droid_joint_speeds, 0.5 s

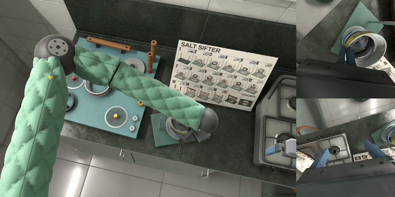R joints 102 82 -102 131 -89 89 -131, 548 -424 304, 0 0 -100, 0 100 0, 110. L joints 95 14 -113 111 82 -72 51, 606 -117 139, 7 6 -100, 74 67 9, 5. Torso joints 800. Camera 333 3 1088, 37 9 -93, 24 -97 0

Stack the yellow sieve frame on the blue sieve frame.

[0.00, 0.00, 0.00, 0.00, 0.00, 0.00, 0.00, 0.00, -0.05, -0.02, -0.04, -0.03, -0.07, 0.02, 0.01, 1.00, 0.000]
